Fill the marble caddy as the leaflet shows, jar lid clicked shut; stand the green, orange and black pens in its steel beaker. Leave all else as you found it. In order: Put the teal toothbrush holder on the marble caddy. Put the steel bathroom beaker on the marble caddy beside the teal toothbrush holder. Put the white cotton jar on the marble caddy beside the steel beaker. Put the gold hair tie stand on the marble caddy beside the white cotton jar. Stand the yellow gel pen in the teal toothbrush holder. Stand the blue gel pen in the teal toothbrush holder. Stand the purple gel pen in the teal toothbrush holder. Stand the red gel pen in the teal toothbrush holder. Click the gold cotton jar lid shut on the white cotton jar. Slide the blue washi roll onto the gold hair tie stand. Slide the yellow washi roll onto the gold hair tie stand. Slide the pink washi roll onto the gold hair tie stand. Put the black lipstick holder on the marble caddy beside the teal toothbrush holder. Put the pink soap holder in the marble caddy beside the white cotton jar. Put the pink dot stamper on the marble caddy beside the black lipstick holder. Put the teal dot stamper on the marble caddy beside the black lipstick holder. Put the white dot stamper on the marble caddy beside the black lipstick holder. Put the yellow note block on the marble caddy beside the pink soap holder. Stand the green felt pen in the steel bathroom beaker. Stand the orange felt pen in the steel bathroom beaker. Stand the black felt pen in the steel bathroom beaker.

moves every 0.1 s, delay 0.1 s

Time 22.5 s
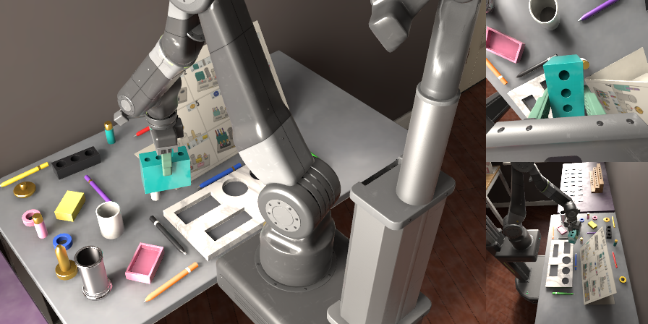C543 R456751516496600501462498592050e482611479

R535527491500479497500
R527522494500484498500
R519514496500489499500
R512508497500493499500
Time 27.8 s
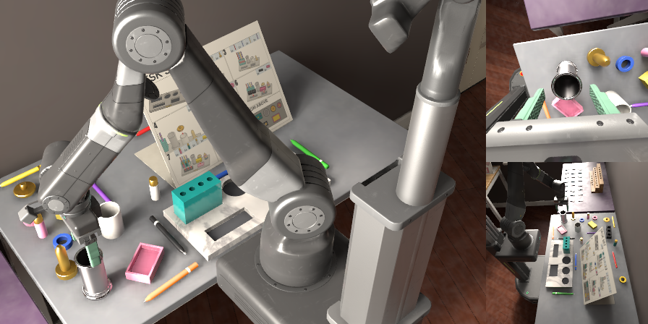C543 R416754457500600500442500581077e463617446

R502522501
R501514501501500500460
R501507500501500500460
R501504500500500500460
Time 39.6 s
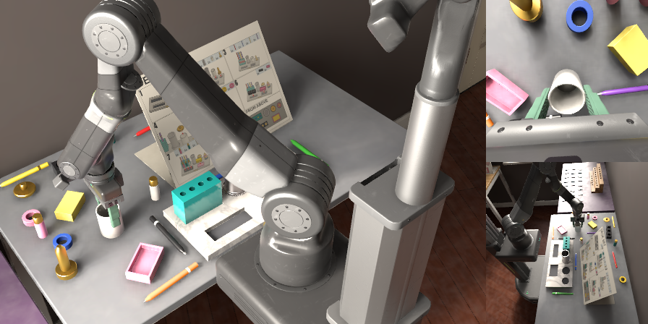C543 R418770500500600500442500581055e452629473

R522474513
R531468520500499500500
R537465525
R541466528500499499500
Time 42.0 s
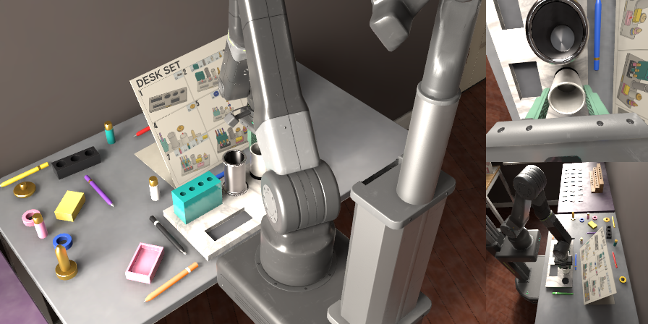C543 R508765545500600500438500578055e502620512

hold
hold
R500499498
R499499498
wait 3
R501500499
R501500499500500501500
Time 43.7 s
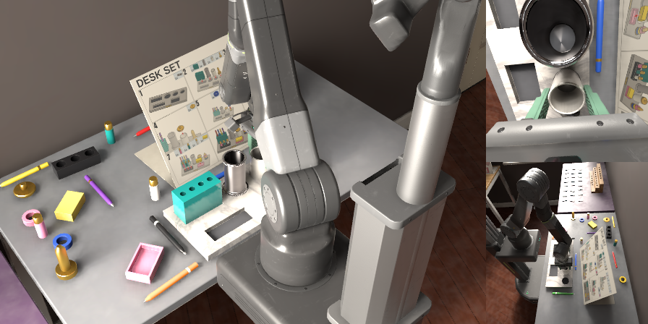C543 R508769544499600500438500578055e501623516

hold
R500500499
hold
hold
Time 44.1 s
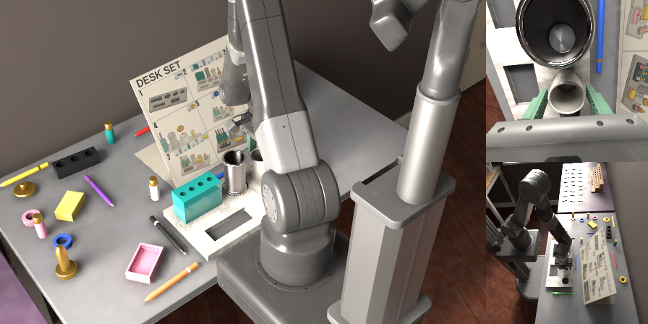C543 R508770544499600499438500578065e501623516

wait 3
R500492499
R500484499
R500473498
R497464496
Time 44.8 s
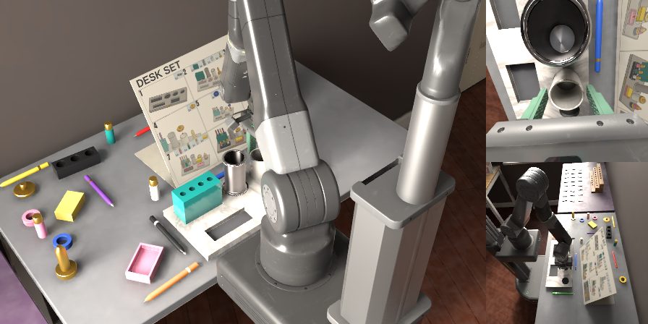C543 R508765544499600499438500578065e503619510

R490458491
R481456486
R469460478
R459468472500500500475
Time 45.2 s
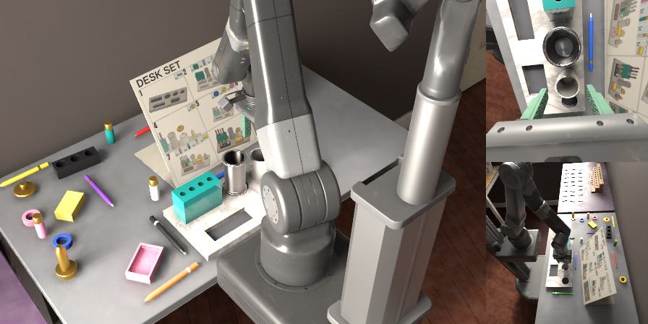C543 R502747540499600500438500578065e505608490

R452478467
R450486465499501500500
R448493465
R448497464
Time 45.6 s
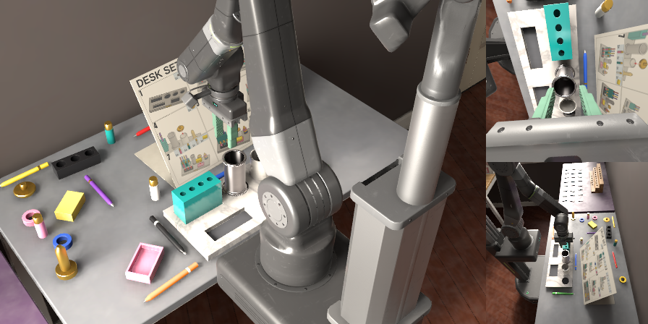C543 R481738526500600500439500579040e501604476

R448500464
R448503464500501501500
R448505465
R447506465499501501500
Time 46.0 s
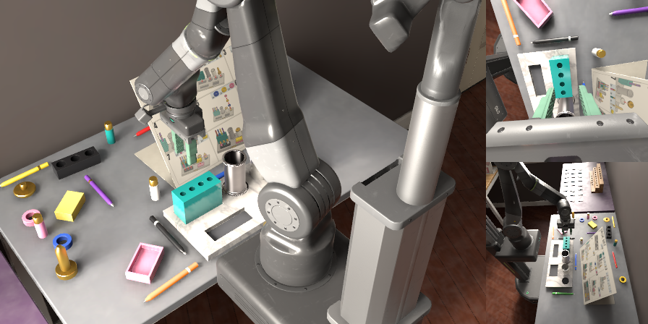C543 R459739511500600500439500579040e492605469

R448508465
R448508465
R448509464500501501500
R448510464
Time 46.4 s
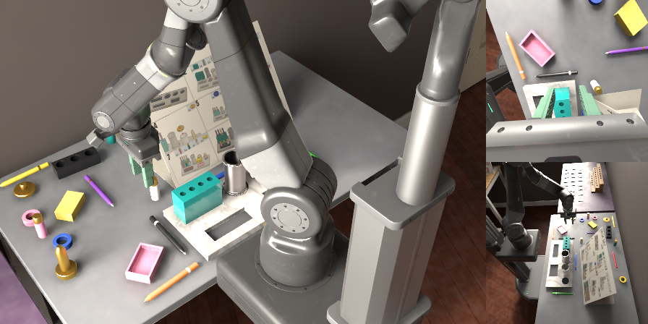C543 R436741496500600500440500580040e479609464

R448511465499501500500
R449512466
R451514466
R453515468500501501500
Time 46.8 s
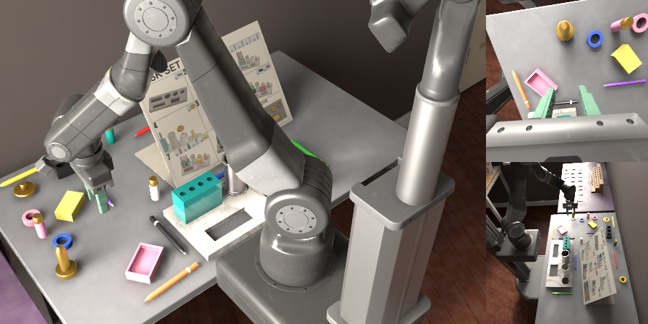C543 R414746481501600500441500581040e465616457

R461516474
R471516480
R482515488
R491512493
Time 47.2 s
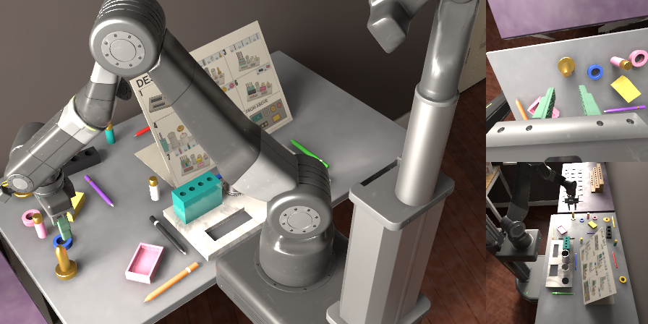C543 R398753470501600501442500581040e454624452

R497507497
hold
hold
hold
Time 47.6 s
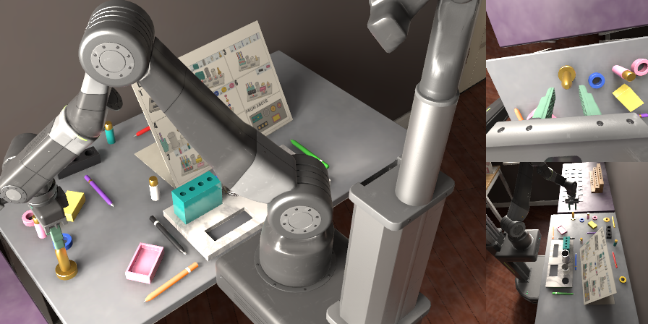C543 R396756469500600500442500581040e453625452

hold
hold
R502499501
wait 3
R502508500
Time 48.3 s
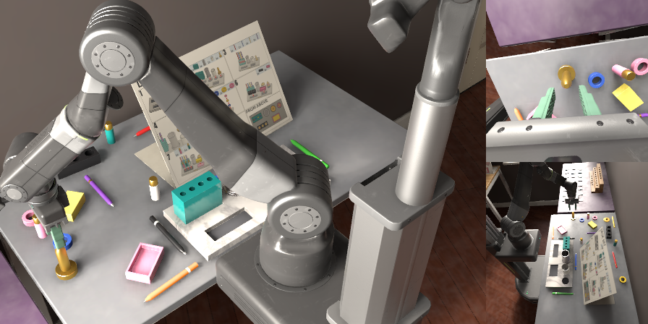C543 R397756469500600500442500581040e453625452

R502518500
R502526500
R501528500
R502524500
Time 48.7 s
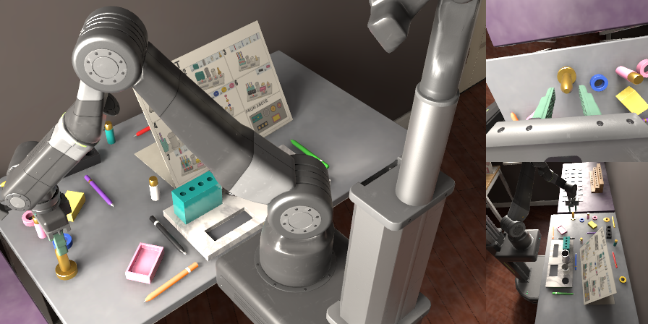C543 R397764469500600500442500581040e446631452

R501517500500500501460
R501509500
R501503500
R501500500
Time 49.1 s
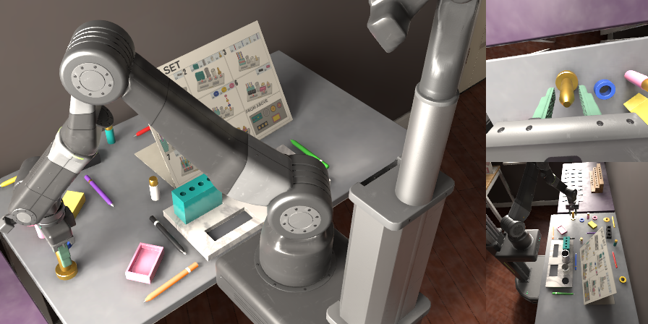C543 R397771469500600500442500581032e444634452

hold
hold
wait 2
R501493500
R503485501
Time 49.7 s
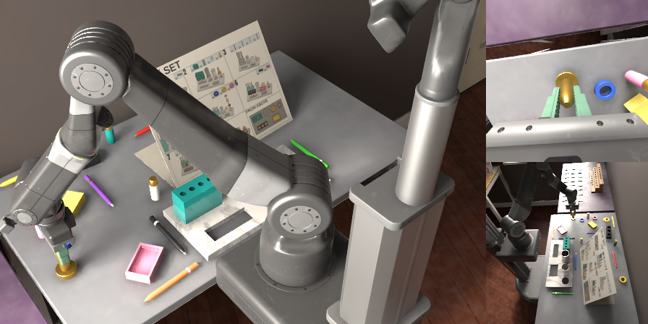C543 R397770469500600500442500581022e444633452

R512475504
R525470507
R539470511
R548473515
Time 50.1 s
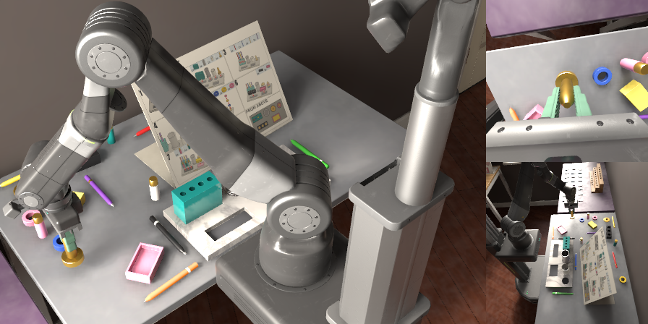C543 R407759472499600500442499581022e455623454

R554477518500500499500
R556480518500499499500
R557482518
R558483518
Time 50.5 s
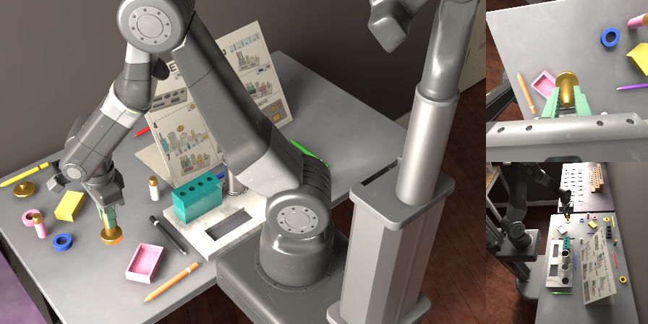C543 R430750480500600500441500581022e472612458

R557484520
R557484521
R556484524500499499500
R555484526
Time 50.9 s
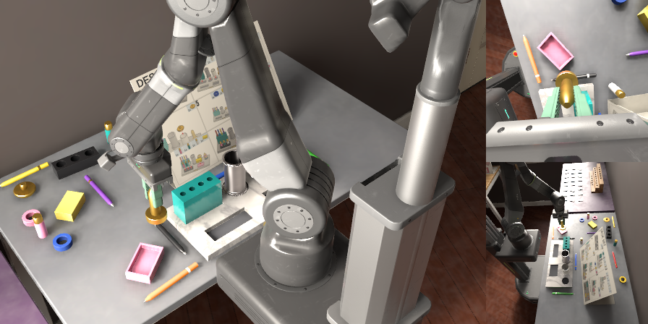C543 R455743489500600500440500580022e491604461

R553483529
R551483531
R549483534
R548483537501499499500
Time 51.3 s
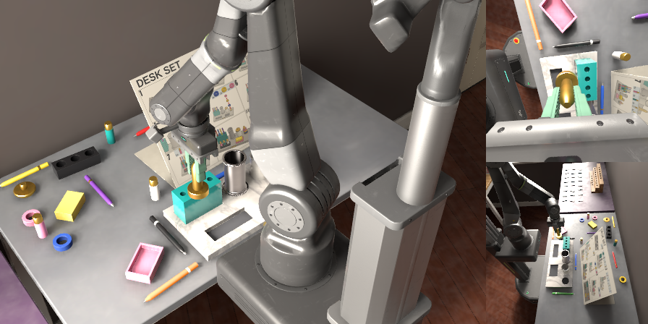C543 R477736502499600499440500580022e508600462

R546483540
R543483542
R540483544500499499500
R538484546
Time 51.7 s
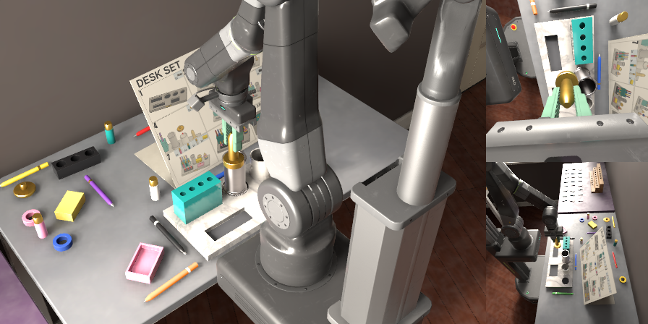C543 R496729520499600499439500579022e515600464

R537487549
R537493550
R536506549501499499500
R533519547
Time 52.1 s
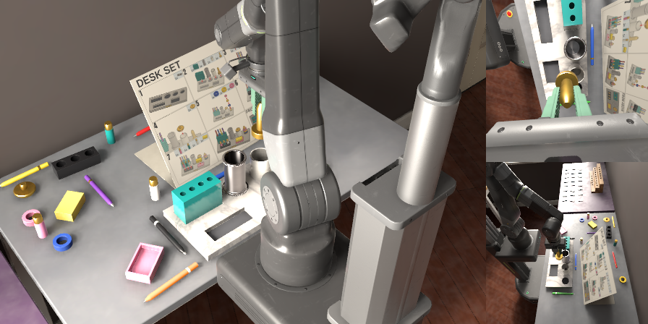C543 R512727540500600499439500579022e515602477

R528534539
R522545531
R515552521501499500500
R509553513
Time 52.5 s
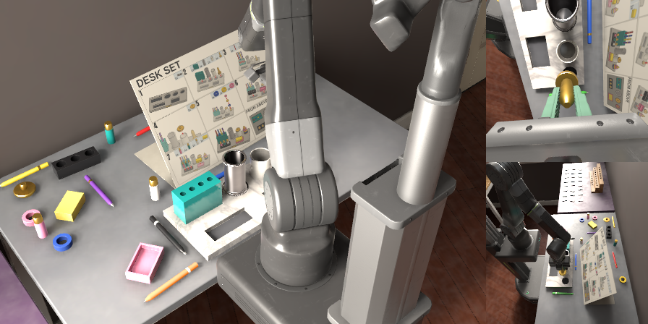C543 R522745554500600499438500578022e515611501

R504545506
R501534503
R500524501
R500517500
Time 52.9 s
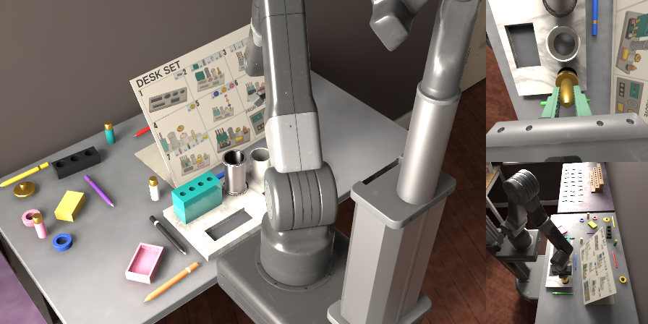C543 R523762556500600500438500578022e513620515

R500509499
hold
R500499499
hold
hold
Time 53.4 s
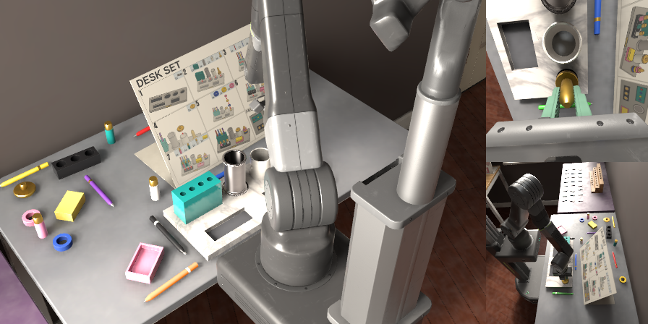C543 R523764556500600500438500578022e513622517

hold
hold
R499499498
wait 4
R500500499
R500502499
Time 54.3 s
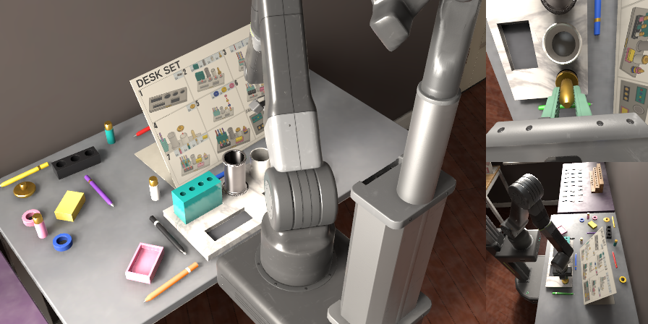C543 R523764556500600500438500578022e513622517

R500504499
R500505499
R500505499
R500505499
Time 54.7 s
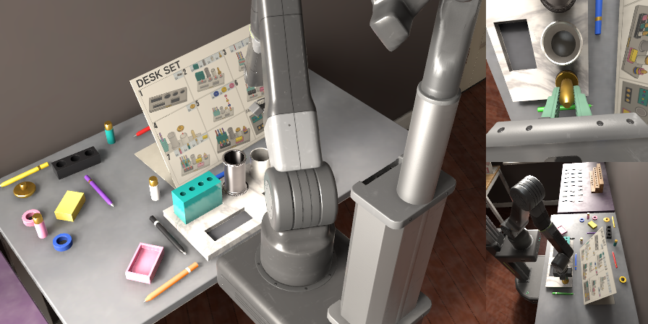C543 R523767556500600500438500578022e512624519

R500504499
R499504499501500500510
hold
R500500498
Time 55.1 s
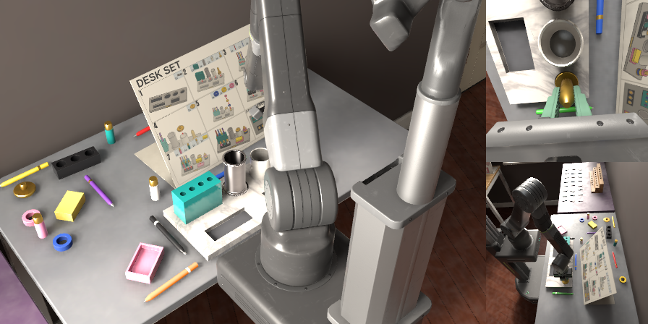C543 R523769556500600501438499578022e512625521

hold
hold
hold
R500492499
R500483499
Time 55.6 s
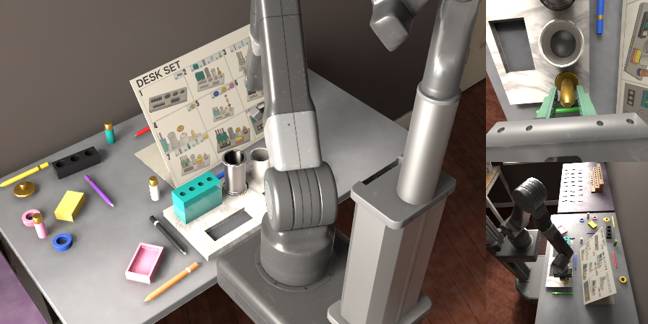C543 R523768556500600501438499578032e512624520

R500473498
R498465497
R492459493
R485459486
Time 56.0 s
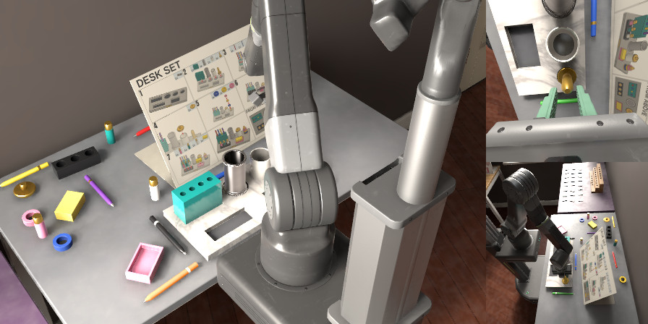C543 R522756556500600501438499578032e513618512

R472467475
R460477466
R453488461
R451496460
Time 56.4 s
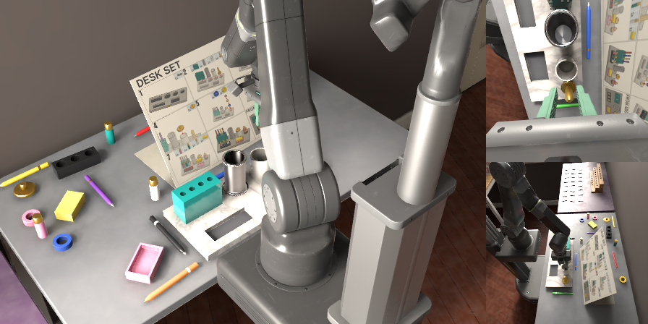C543 R506743542500600501438499578032e508607490

R449502462
R446505466499500500516
R442506474
R439506482
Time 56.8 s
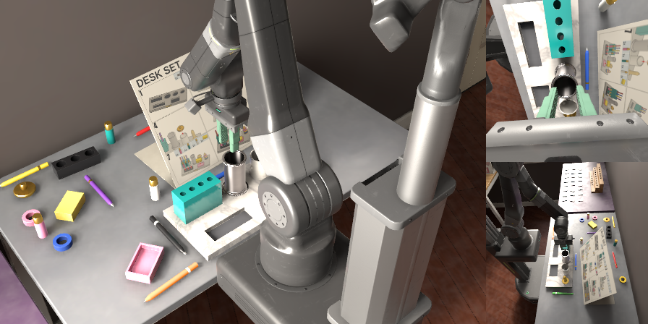C543 R482744528501600501438500578033e498607482

R437506490
R436505496
R435505502
R436504507500500502500
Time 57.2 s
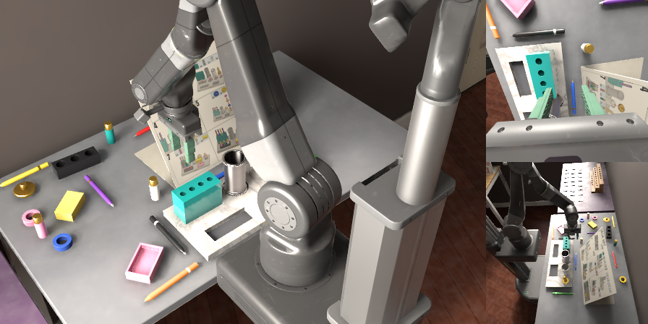C543 R455746526501600500438500578048e483611482

R436504511501502503500
R436504514501504504500
R437504516500505505500
R437504518500505506500
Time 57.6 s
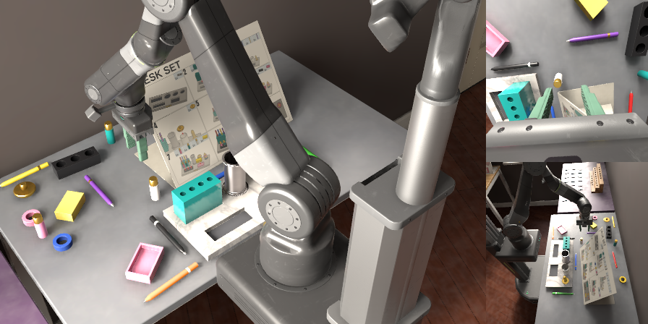C543 R427748531497600501442497581048e470619485

R438504519500505507500
R438504520499504508500
R438505520497504509500
R438507520495503509500
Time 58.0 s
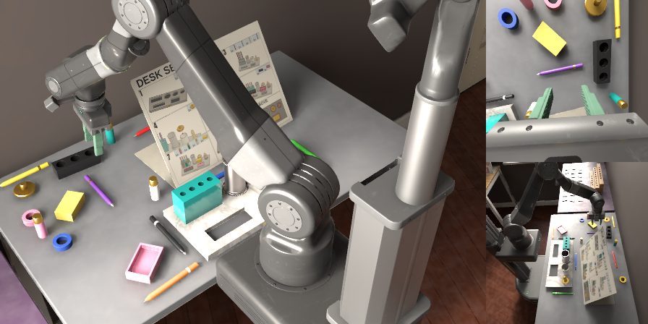C543 R399750540487599500448493585048e458631491

R439510520494502509500
R440513519493501509500
R444518518493500508500
R449522516493500506500
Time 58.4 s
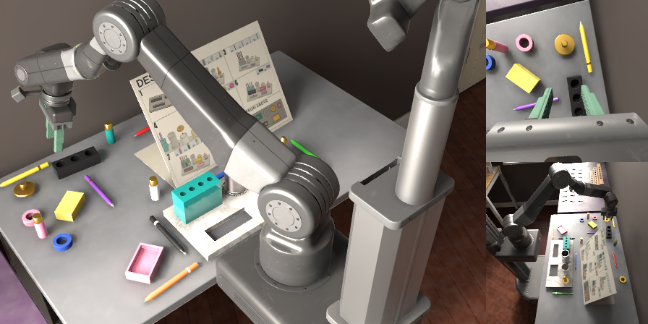C543 R373756548476596490450496586048e445649499

R462525512494499505500
R475525509496499504500
R487521506498500503500
R494517502498500502500
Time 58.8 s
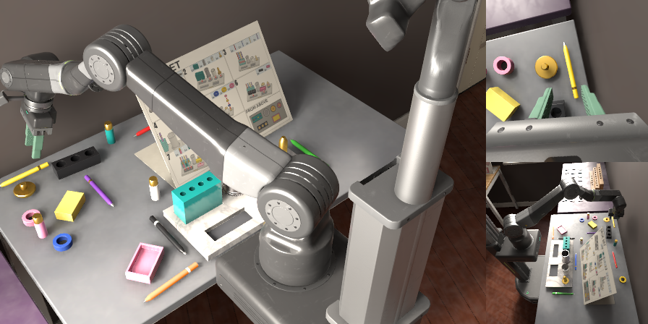C543 R360766552471594483449500586048e438667505

R498509501
hold
hold
hold
hold
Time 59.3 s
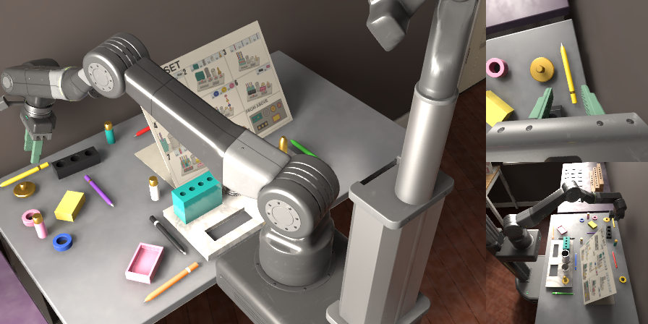C543 R360769552470594482449500586048e438670506

hold
R502499500
R503499501
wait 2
R501499499
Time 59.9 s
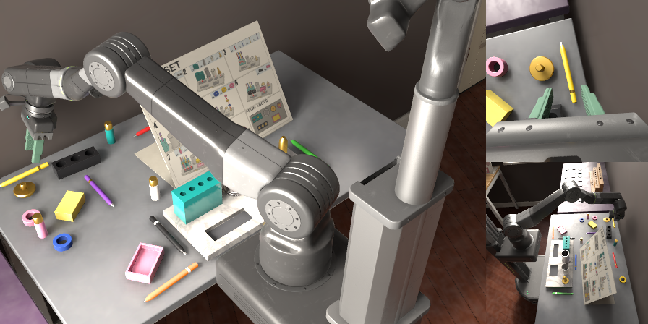C543 R360769552470594482449500586048e438670506

R501500499
R501506499
R501514499
R501522499
R501525499
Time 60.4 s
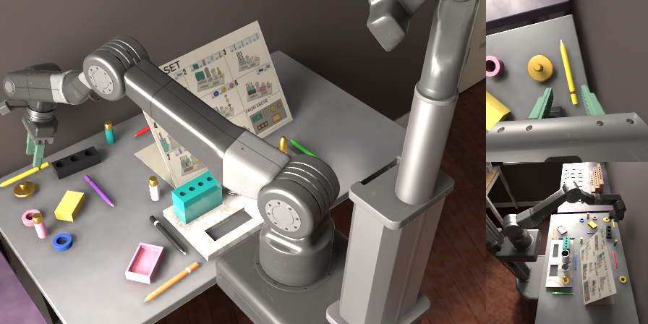C543 R360775552471594482449500586048e437673506

R502522500
R501514500501500500460
R501508500501500500460
R501503499500500500460
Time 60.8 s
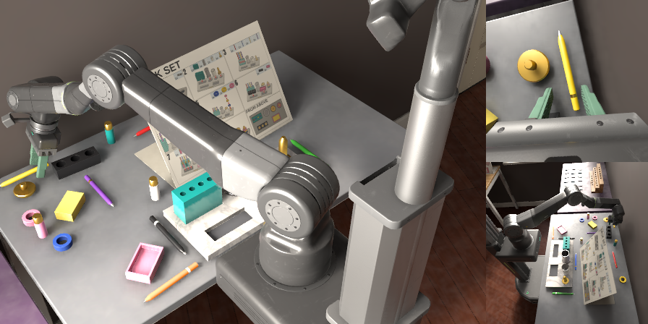C543 R360782552471594483449500586037e435678507

R502500500500500500463
hold
hold
hold
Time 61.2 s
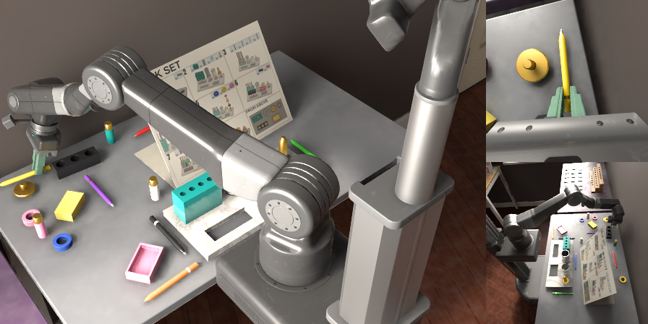C543 R360782552471594483449500586010e435678507

hold
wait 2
R501493499
R501485499
R502471499
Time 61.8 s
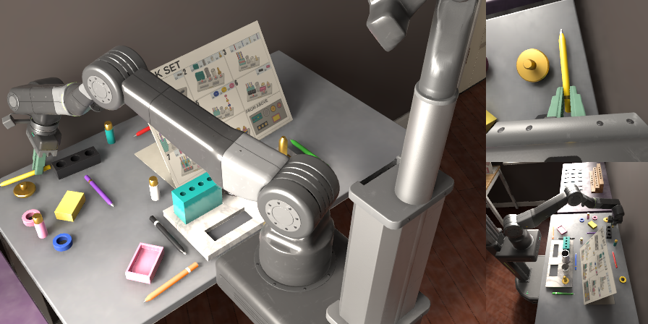C543 R360781552471594483449500586010e436676507

R504460499
R508450499
R514446497
R525447495
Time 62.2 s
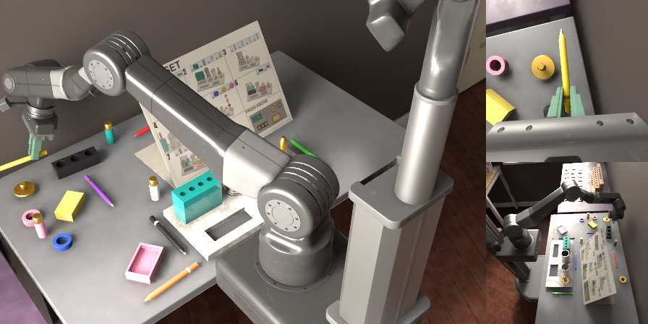C543 R362763551471594483449499586010e441661504

R536454492500500498500
R548466490504500492500
R557478488507501485500
R562486486510501479500
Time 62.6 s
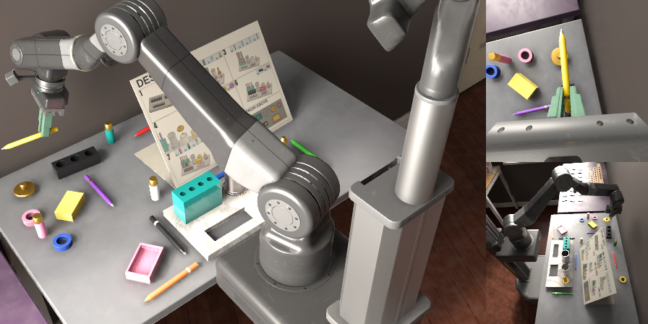C543 R379745548477597487449500586010e452640497

R564490485512501476500
R563491483513502474500
R563491481514502472500
R562491481515502471500
